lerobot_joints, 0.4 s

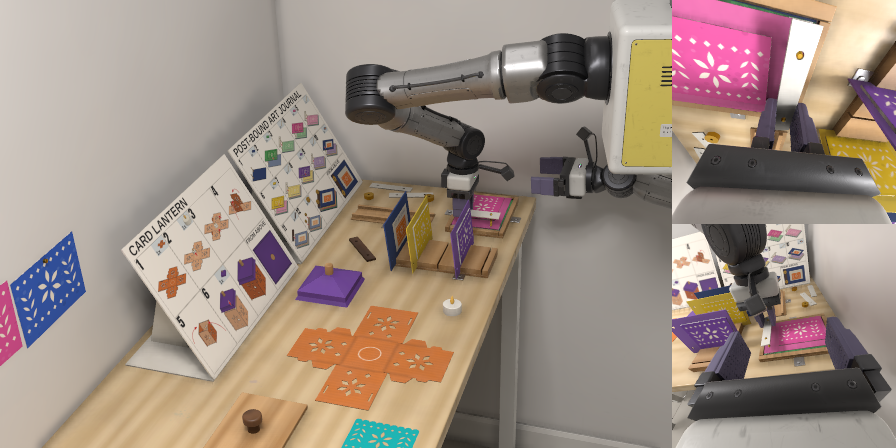R joints 16 2 -67 93 57 -15 139, 323 251 950, 21 97 -6, 98 -21 0, 94. L joints 34 80 -78 118 59 -58 -55, 302 425 872, 0 0 -100, -98 20 0, 21. Torso joints 447. Base. Camera -1720 342 1937, 86 16 -47, 15 -99 -6
{"right_j1.pos": 16.1, "right_j2.pos": 1.8, "right_j3.pos": -66.7, "right_j4.pos": 93.1, "right_j5.pos": 56.5, "right_j6.pos": -14.9, "right_j7.pos": 139.2, "right_grip.pos": 100, "left_j1.pos": 34.4, "left_j2.pos": 80.4, "left_j3.pos": -78.0, "left_j4.pos": 118.2, "left_j5.pos": 58.5, "left_j6.pos": -57.6, "left_j7.pos": -55.3, "left_grip.pos": 22, "t1.pos": 446.7, "forward.pos": 0.0, "left.pos": 0.0, "turn_left.pos": 0.0}

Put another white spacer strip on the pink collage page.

{"right_j1.pos": 16.1, "right_j2.pos": 1.9, "right_j3.pos": -66.7, "right_j4.pos": 93.2, "right_j5.pos": 56.5, "right_j6.pos": -14.9, "right_j7.pos": 139.2, "right_grip.pos": 100, "left_j1.pos": 33.8, "left_j2.pos": 79.7, "left_j3.pos": -78.2, "left_j4.pos": 117.3, "left_j5.pos": 57.8, "left_j6.pos": -57.0, "left_j7.pos": -55.1, "left_grip.pos": 0, "t1.pos": 446.6, "forward.pos": 0.0, "left.pos": 0.0, "turn_left.pos": 0.0}
